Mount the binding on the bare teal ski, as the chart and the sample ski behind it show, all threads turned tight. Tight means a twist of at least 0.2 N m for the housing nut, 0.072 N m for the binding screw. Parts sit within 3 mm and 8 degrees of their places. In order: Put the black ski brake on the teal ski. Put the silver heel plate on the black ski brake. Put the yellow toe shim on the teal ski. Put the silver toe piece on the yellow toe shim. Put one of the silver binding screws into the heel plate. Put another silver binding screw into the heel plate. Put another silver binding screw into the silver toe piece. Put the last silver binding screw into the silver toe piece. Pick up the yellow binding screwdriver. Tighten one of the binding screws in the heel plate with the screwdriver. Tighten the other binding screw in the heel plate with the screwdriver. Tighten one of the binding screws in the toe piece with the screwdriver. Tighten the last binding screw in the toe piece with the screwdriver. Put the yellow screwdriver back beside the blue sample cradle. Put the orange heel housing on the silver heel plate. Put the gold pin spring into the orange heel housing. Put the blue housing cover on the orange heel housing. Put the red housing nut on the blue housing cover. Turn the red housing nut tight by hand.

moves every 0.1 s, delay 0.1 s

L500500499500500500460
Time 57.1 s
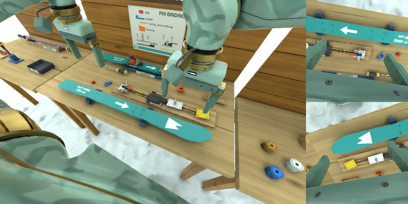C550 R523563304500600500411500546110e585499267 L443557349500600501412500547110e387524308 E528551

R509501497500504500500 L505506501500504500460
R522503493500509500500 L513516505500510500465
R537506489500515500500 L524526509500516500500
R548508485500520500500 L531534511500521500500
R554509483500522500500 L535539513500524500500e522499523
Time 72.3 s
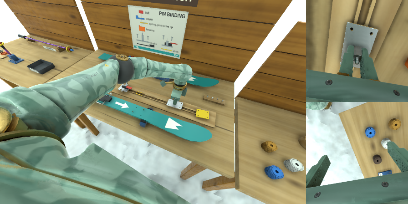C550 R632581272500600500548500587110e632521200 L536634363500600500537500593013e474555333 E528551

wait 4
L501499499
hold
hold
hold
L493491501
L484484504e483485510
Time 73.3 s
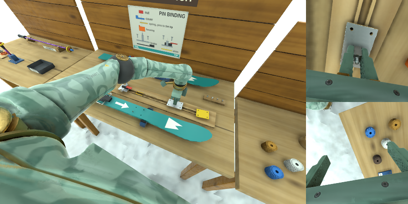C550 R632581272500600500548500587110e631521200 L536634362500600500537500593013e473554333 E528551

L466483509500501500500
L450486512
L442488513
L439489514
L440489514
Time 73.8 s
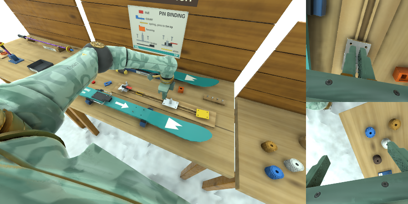C550 R632581272500600500548500587110e632521200 L510625369501600501538499592004e447547339 E528551

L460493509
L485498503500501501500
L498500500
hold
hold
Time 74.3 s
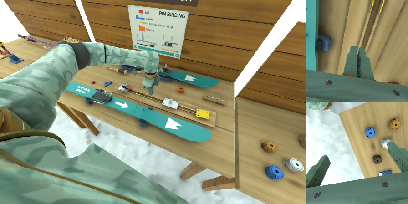C550 R632581272500600500548500587110e631521200 L499623372500600500539500592004e438545338 E528551

L501499499500500500536
L511497497
L524496495
L536495493
L544494491
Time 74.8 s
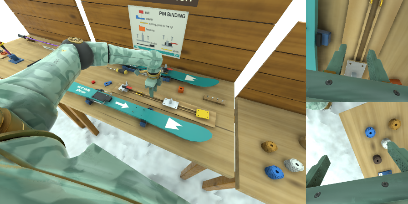C550 R632581272500600500548500587110e632521200 L507622370500600500539500592040e447545339 E528551

L545495490
L541498491
L530500494
L519501496
L509500498
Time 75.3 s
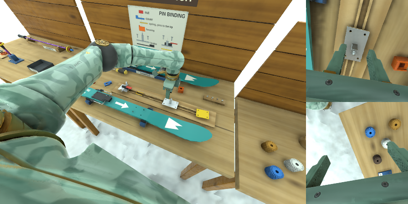C550 R632581272500600500548500587110e631521200 L527621366500600500539500592040e464547337 E528551

hold
hold
hold
L501507496
L502514493499501500500
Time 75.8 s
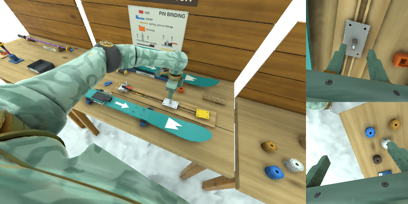C550 R632581272500600500548500587110e632521200 L529623365500600500539500592040e465548337 E528551

L501515495
L500514498
L500514499
L500514499e503505498
L499513500
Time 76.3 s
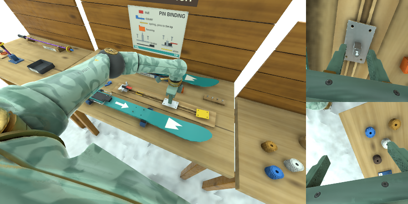C550 R632581272500600500548500587110e632521200 L530631364500600499540501592040e467552335 E528551

L500511500
L500506499
hold
L499500500
L499500500500500500467
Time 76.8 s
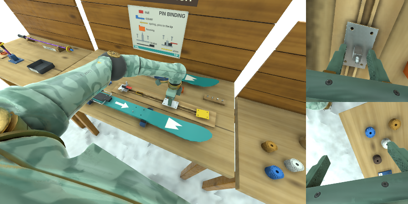C550 R632581272500600500548500587110e632520200 L530634364500600500540500592040e467554335 E528551

hold
hold
hold
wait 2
L496490501
L489481503
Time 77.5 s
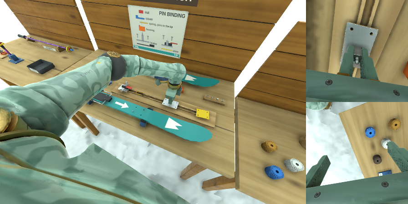C550 R632581272500600500548500587110e631520200 L528631364500600500540500592013e466553335 E528551

L472481507
L455485510
L445487513
L442487514500500500500e449487502
L442489514e451488498
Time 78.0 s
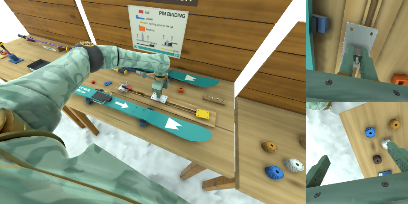C550 R632581272500600500548500587110e632521200 L502624371500600500540500592013e443546338 E528551

L442490514e453492494
L441492514e456494491
L441493514e459495489
L441493514e462496488
L441493514e464496486
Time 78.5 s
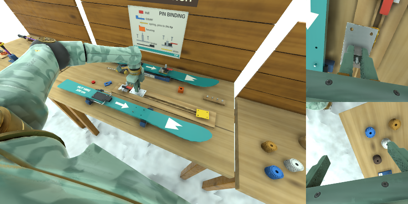C550 R632581272500600500549500587110e632521200 L473620378500600500540500592013e419543333 E528551

L442493514e469496486
L442492514
L442493514
L442493514
L445493513
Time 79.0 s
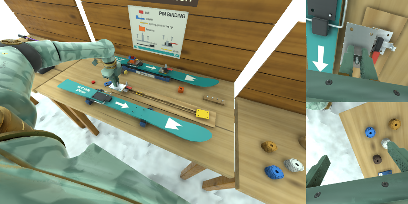C550 R632581272500600500548500587110e632521200 L441617386501600500540500592013e405542326 E528551

L450494511
L462495509
L475496505
L488498502
L497499501500501500500
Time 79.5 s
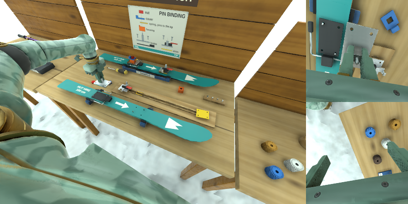C550 R632581272500600500548500587110e632521200 L423615390500600500540500592013e401542323 E528551

hold
hold
hold
hold
L499504486
L497508473
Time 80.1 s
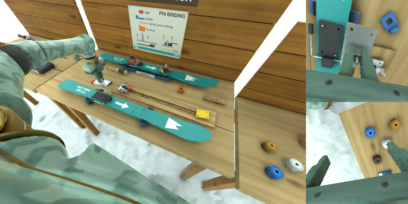C550 R632581272500600500548500587110e632521199 L423616388500600500541500591013e399542321 E528551

L495511466501500501500
L495512466
L497512475499501500500
L498510485
L499506492
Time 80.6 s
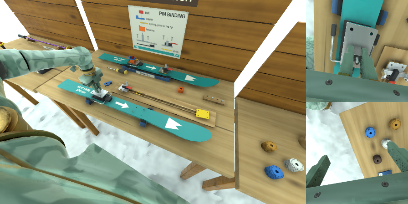C550 R632581272500600500548500587110e632521200 L421623373499600500541500591013e390542313 E528551

hold
hold
hold
L500500500
L500501500
L499503500
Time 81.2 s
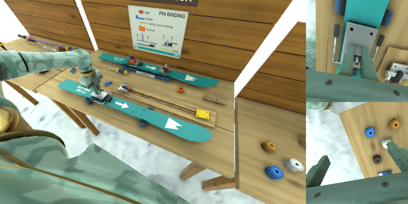C550 R632581272500600500548500587110e632521200 L421624373499600500541500591013e390542313 E528551

L499504500
L500504499
L500504499
L500503499
L500503500
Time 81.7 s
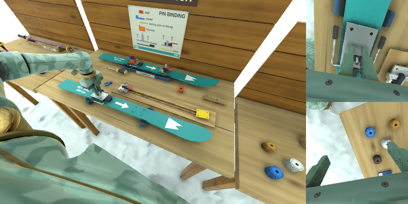C550 R632581272500600500548500587110e632521200 L421626373499600500541500591013e390543313 E528551

L500503500
L500502500
L500502500501500500500
hold
hold
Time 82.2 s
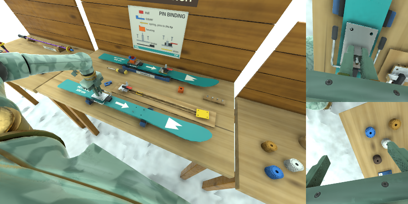C550 R632581272500600500548500587110e632521200 L421627373500600501541499591013e390543313 E528551

L500500500500500500500
hold
hold
hold
L500499500
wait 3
L500499500500500500511
L500500500
hold
hold
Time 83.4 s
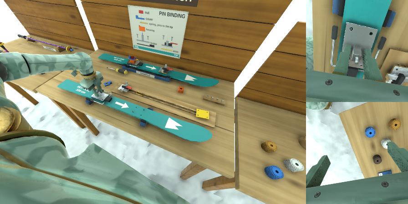C550 R632581272500600500548500587110e632521200 L421627373500600500541500591024e390543313 E528551

hold
hold
L500489499
L500479499500500501500
L500474500
L503471500
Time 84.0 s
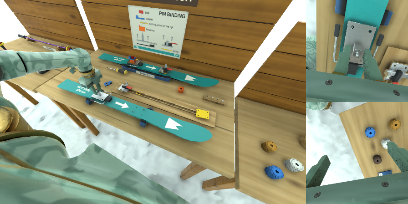C550 R632581272500600500548500587110e632521200 L421619373499600500541500591024e389541312 E528551

L514467497
L527464493
L536464490
L543464489
L546464489500500499500
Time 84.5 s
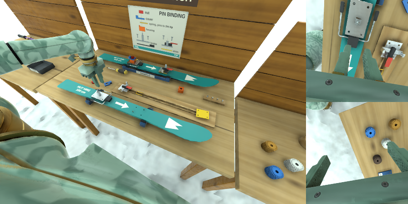C550 R632581272500600500548500587110e632521200 L436600369499600501541500591024e390538313 E528551

L545465489
L543466489
L539469490e518488517
L529477492
L519485495
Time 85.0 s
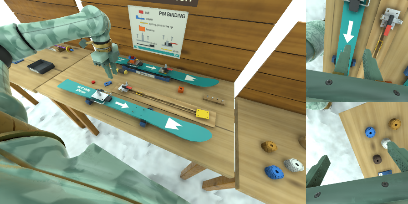C550 R632581272500600500548500587110e631521200 L458582363500600501541499591024e398533321 E528551

L509493497
hold
hold
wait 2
E491499
E468498
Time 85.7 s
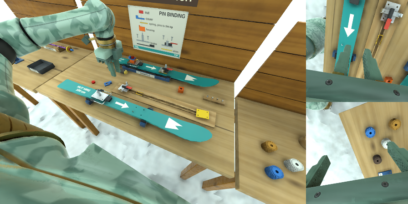C550 R632581273500600500548500588110e632521201 L458581363500600500540500592024e398533321 E528550

E437496
E413495
E407494
E422495
hold
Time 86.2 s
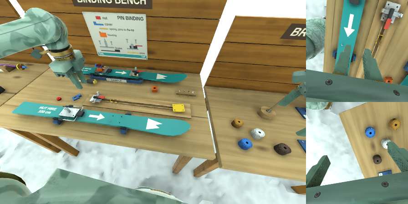C548 R605582320500600500509500600110e634521254 L411582335500600500501500600024e372533273 E504549

hold
hold
hold
hold
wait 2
B501502502
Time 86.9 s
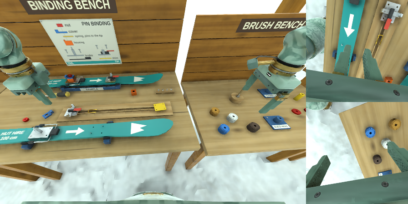C548 R598582328500600500502500600110e632521264 L403582327500600500493500600024e369533263 E500549

B504511511
B508524523
B511533530
L494502501 B510530528
B506518517
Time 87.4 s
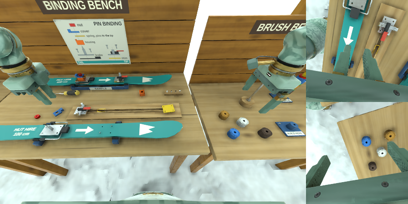C548 R599581328501600500502500600110e634521263 L403582327500600500493500600024e371533262 E500549

hold
hold
hold
hold
hold
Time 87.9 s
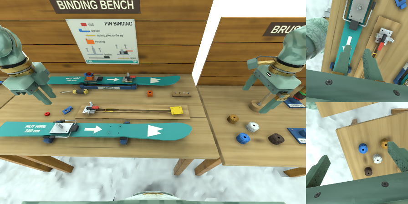C548 R598582328500600500502500600110e632521264 L403582327500600500493500600024e369533263 E500549

hold
hold
hold
hold
hold
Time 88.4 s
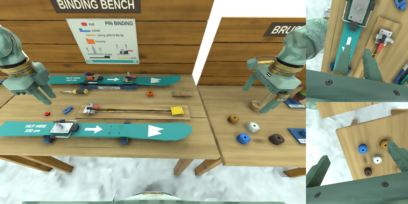C548 R598582328500600500502500600110e632521264 L403582327500600500493500600024e369533263 E500549

B502505504
B507515515
B513526526
B515531531
B512527526
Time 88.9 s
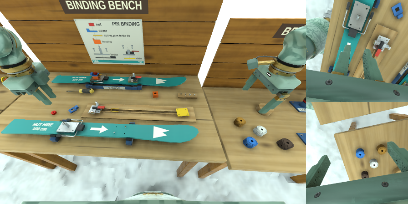C548 R598582328500600500502500600110e629521267 L403581327499600500493499600024e366533262 E500549

B506514513
hold
hold
hold
hold
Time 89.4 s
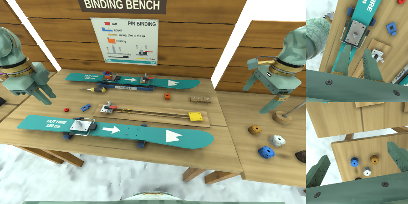C548 R598582328500600500502500600110e631521265 L403581328499600501493499600024e368533264 E500549

hold
hold
hold
hold
hold
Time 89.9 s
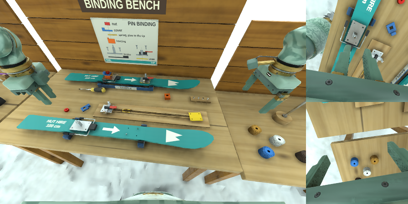C548 R598582328500600500502500600110e631521264 L403581328500600500493500600024e369533263 E500549

hold
B503505505
B509515515
B515527522
B518536518
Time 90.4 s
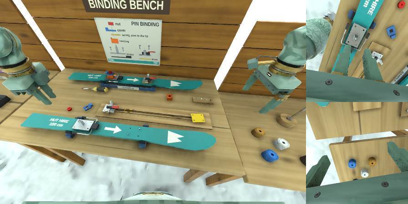C549 R598582326500600499502501600110e631521260 L403582326499600500493500600024e368533258 E500549

B517539507
B509534495
hold
hold
hold
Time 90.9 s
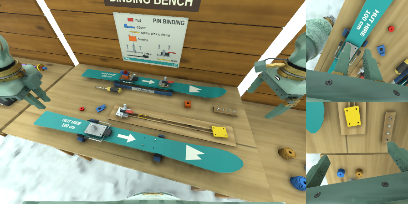C550 R598581318500600501502499600110e635523246 L403581317500600501493499600024e366533244 E500549

R501500496
hold
L504498493
R501499486499498500500 L506496490
R498499486 L506498491
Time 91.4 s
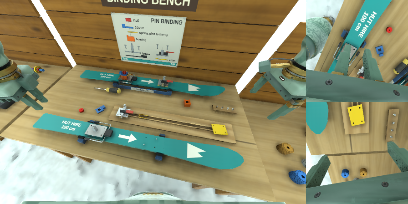C550 R599581317500600501504499600110e636524242 L401581316500600500491500600024e366533241 E500549

R494500489498496499500 L506500493500504500500
R494500490 L507500493500505500500
R500499492500499500500 L502499494500501500500 B501505504
R501499492 B504517515
B507529528
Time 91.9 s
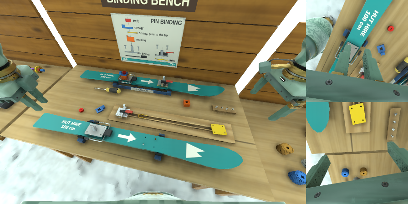C550 R599581317499600501505499600110e633524243 L401580315499600501490499600024e363533239 E500549

R490498490 L499503494 B508534533
R490498484498496499500 L503501489500505500500 B507528527
R492498475498493499500 L514496480501508501500 B503514513
R493500468499491500500 L525493475
R491504463498490501500 L526494472501511502500
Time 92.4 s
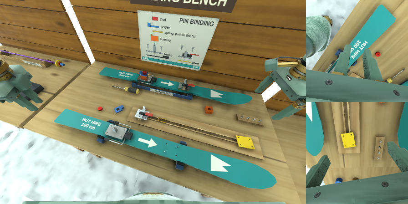C551 R602579314502600501508498600110e639524232 L400581313501600500487500599024e367533231 E500549

R486506463497490502500 L520498474500512501500
R483506467 L514502477
R485506470496492502500 L512503478500510500500
R488505471496492502500 L513501478
R490504471
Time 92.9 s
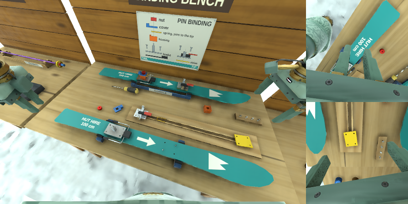C551 R600580312500600501505499600110e638526233 L402581311500600501490499600024e365533231 E500549

R489504471
L512500480
R489503475e485489542 L512501481
R489508476498493501500e485497544 L513505482e514507547
R488517476498492500500e486508545 L513513483500508501500e514518548
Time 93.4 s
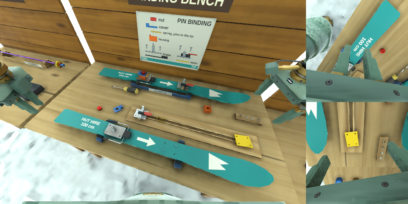C551 R600580312500600501505499600110e638527233 L402580311500600501490499600024e365534231 E500549

R488524478e487518547 L512521484e513528548
R488527480e487522547 L511525485e513531548
R488527481499492500500e487522547 L510526485501507501500e512531547
R487525481e487521547 L510523485e512531546
R487520482e488519547 L510517485e512530546
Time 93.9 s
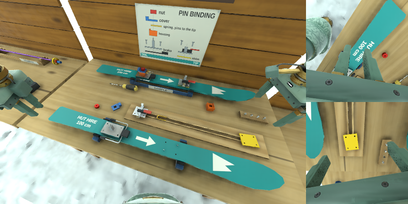C551 R600582309500600501505499600110e638533232 L402583308500600500490500599024e364537230 E500549

R487514483500492500500e488518546 L509512485e511527546
R487507483e488516546 L508506485502506501500e511525545
Re488507545
L508498485
hold
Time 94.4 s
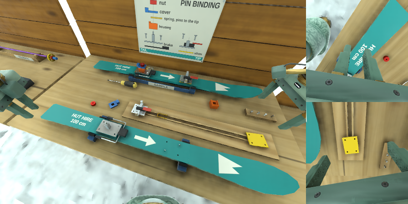C551 R600579306500600501505499600110e639533230 L402579305500600501490499599024e364535227 E500549

hold
R493513481500495500460
R498526478500498500500
R504537475500500500500
R507544473500502500500
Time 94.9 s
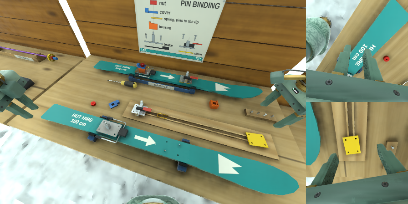C551 R603589303500600501511499599070e640535225 L402580305500600501490499599024e364535228 E500549

R508545473500503501500
R507541475500503501500
R503530479500501501500
R499519482500499501500
R496508485500498501500
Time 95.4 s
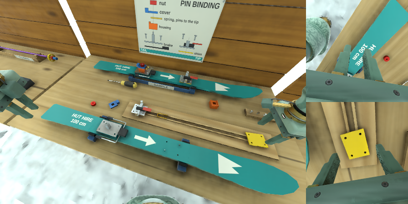C551 R610608298500600500521500598070e640537219 L402580305500600501490499599024e364535228 E500549

R493502487
hold
hold
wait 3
R491498486
hold
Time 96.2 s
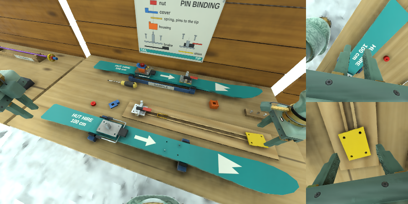C551 R611609298500600500523500597070e640537219 L402580305500600501490499599024e364535228 E500549

hold
hold
R492513486500493502500
R491525485499490502500
R490525486499491502500
R490518488
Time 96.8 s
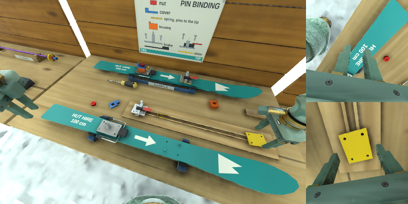C551 R611616297500600499517501599070e640538220 L402580305500600501490499599024e364535228 E500549

R490509488
hold
hold
R489499489500495502476
hold
